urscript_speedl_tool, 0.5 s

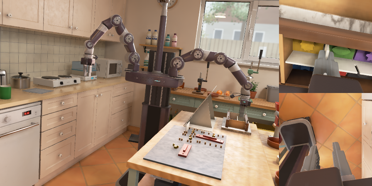R -376 224 1821, 0 100 0, -93 0 37, 27. L 797 399 1725, -1 100 0, -37 0 -93, 3. Base. Camera 486, 2 18 98, 100 -10 0

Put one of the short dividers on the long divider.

speedl(in_tool([0.000, 0.000, 0.000, 0.00, 0.00, 0.00]), a=5) # right
rq_move(182) # right
speedl(in_tool([0.001, -0.001, 0.025, 0.00, 0.00, 0.00]), a=5) # left
rq_move(255) # left
set_base([0.000, 0.000, 0.000])
